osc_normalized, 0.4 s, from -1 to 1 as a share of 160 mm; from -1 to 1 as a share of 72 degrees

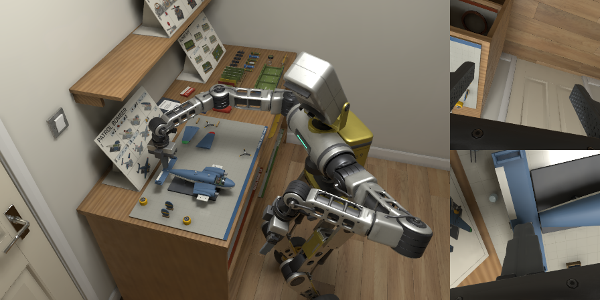R 587 -289 109, 0 0 -100, -83 56 0, 0. L 359 282 271, 29 -17 -94, 50 86 0, 110. Base. Camera 651 894 1228, -20 -71 -67, -95 30 -3

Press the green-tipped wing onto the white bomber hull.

[-0.170, -0.306, 0.055, -0.002, -0.011, 0.398, 0.27, 0.000, 0.000, 0.000, 0.000, 0.000, 0.000, -1.00, 0.000, 0.000, 0.000]
